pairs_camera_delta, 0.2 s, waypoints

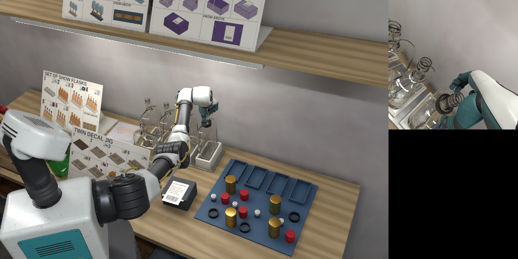R 53 -52 1706, 8 76 65, 17 -65 74, 57, tips 15 11 125, 24 83 126, 6 83 125, -10 40 66, -22 39 59. Base. Camera 1328, -8 -76 -65

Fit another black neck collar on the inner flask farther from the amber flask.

position x=+0 y=-28 z=-30 rotation rx=+0.0 ry=+0.7 rz=+0.7 grip=+1 thumb thumb_x=+0 thumb_y=-1 thumb_z=+0 index index_x=+0 index_y=+1 index_z=+0 middle middle_x=+0 middle_y=+0 middle_z=+0 ring ring_x=+0 ring_y=+0 ring_z=+0 little little_x=+0 little_y=+0 little_z=+0 | base forward=+0 left=+0 turn_left=+0.0
